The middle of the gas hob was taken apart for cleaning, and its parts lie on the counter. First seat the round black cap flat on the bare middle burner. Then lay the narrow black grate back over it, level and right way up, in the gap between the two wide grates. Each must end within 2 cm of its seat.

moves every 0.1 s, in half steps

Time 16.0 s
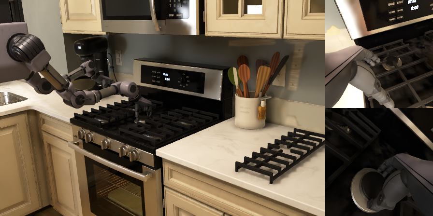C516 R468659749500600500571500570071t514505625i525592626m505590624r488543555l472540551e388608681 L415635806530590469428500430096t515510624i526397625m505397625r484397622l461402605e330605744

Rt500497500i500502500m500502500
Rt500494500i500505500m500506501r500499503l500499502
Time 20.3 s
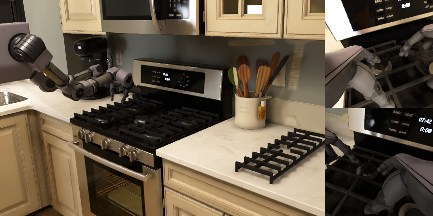C516 R447640778470590531572500570088t515495625i525598626m505598625r489540566l473537559e386601690 L429640797530590469428500430096t515512623i525399626m505394625r489460566l473463560e339601738

B499472500
B499468500
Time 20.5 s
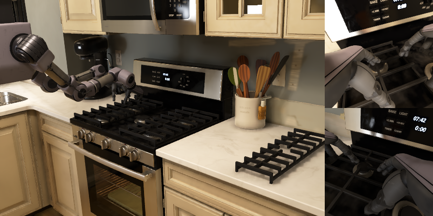C516 R450640774470590531572500570088t515495625i525598626m505598625r489540566l473537559e390601686 L432640793530590469428500430096t515512623i525399626m505394625r489460566l473463560e343601734

B500463499
B500459499
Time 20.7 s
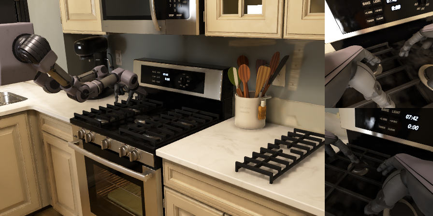C516 R454640770470590531572500570088t515495625i525598626m505598625r489540566l473537559e395601680 L436640789530590469428500430096t515512623i525399626m505394625r489460566l473463560e348601728

B499455500
B499452500
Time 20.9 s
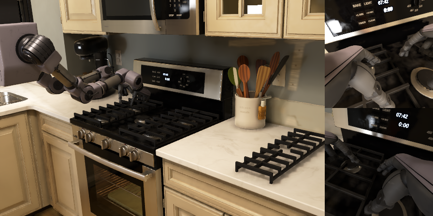C516 R462640762470590531572500570088t515495625i525598626m505598625r489540566l473537559e401601673 L444640780530590469428500430096t515512623i525399626m505394625r489460566l473463560e354601722

R501500497 B499449500
B499444500
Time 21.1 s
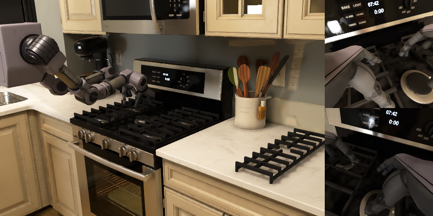C516 R467640756470590531572500570088t515495625i525598626m505598625r489540566l473537559e408601666 L449640774530590468428500430096t515512623i525399626m505394625r489460566l473463560e361601714

B499440500
B499438499
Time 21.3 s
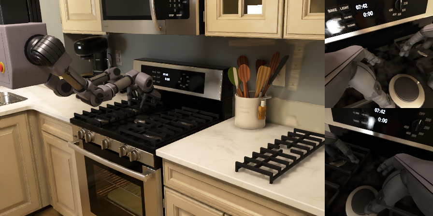C516 R478640745470590531572500570088t515495625i525598626m505598625r489540566l473537559e417601657 L460640763531590468428500430096t515512623i525399626m505394625r489460566l473463560e370601705

B499434499
B499433499
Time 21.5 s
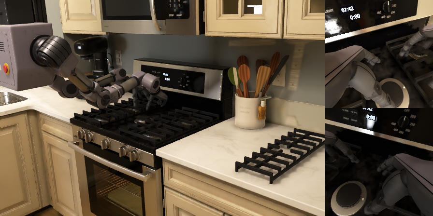C516 R485640738470590531572500570088t515495625i525598626m505598625r489540566l473537559e426601647 L467640756530590468428500430096t515512623i525399626m505394625r489460566l473463560e379601695

B499430500
B499429500
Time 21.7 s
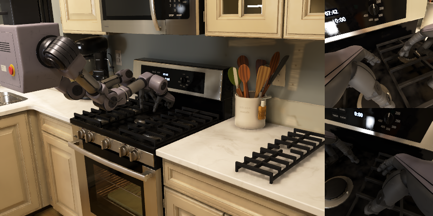C516 R497640725470590531572500570088t515495625i525598626m505598625r489540566l473537559e436601637 L479640743530590468428500430096t515512623i525399626m505394625r489460566l473463560e389601685

B499425500
B498423499
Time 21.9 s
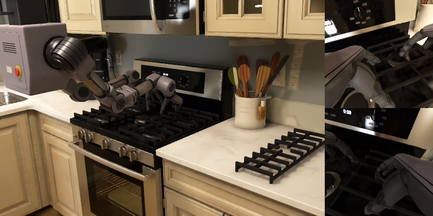C516 R507640714470590531572500570088t515495625i525598626m505598625r489540566l473537559e447601625 L489640732530590469428500430096t515512623i525399626m505394625r489460566l473463560e400601674

B498424499
B499423500
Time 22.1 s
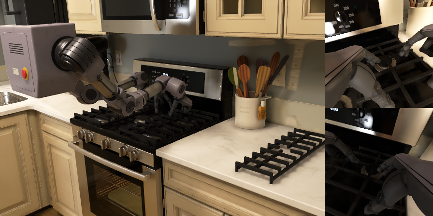C516 R519640701470590531572500569088t515495625i525598626m505598625r489540566l473537559e457601613 L501640720530590468428500431096t515512623i525399626m505394625r489460566l473463560e411601662

B499420500
R505500497500500500500 B499422499
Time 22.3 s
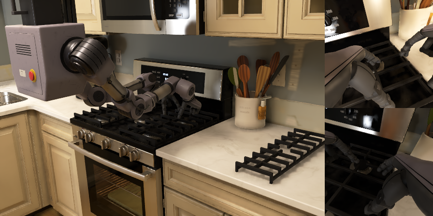C516 R530640690470590531572500569088t515495625i525598626m505598625r489540566l473537559e469601602 L512640708530590468428500431096t515512623i525399626m505394625r489460566l473463560e422601650

B498420499
R500500500 B499421500
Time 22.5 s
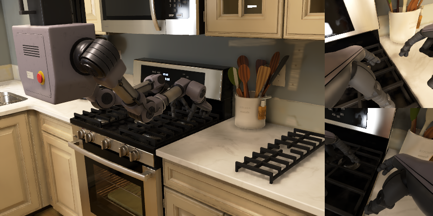C516 R541640677469590531572500569088t515495625i525598626m505598625r489540566l473537559e480601589 L523640696530590468428500431096t515512623i525399626m505394625r489460566l473463560e433601638

B499422500
B499422500
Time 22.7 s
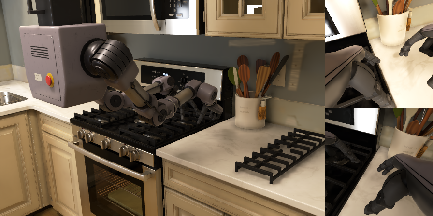C516 R552640666469590531572500569088t515495625i525598626m505598625r489540566l473537559e491601577 L535640684530590468428500431096t515512623i525399626m505394625r489460566l473463560e444601626

B498423499
B498424499
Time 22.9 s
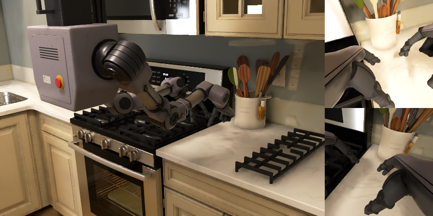C516 R564640654470590531572500569088t515495625i525598626m505598625r489540566l473537559e502601566 L546640672530590468428500431096t515512623i525399626m505394625r489460566l473463560e455601614

B499426499
B499428500
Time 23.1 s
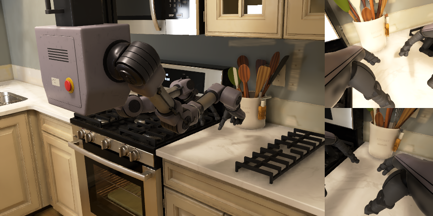C516 R574640642470590531572500569088t515495625i525598626m505598625r489540566l473537559e513601554 L556640660530590468428500431096t515512623i525399626m505394625r489460566l473463560e466601603

B499430500
B499432500
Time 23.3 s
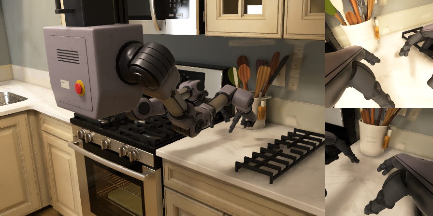C516 R582640634470590532572500569088t515495625i525598626m505598625r489540566l473537559e523601543 L564640653530590468428500431096t515512623i525399626m505394625r489460566l473463560e476601592

B499435499
B499437499
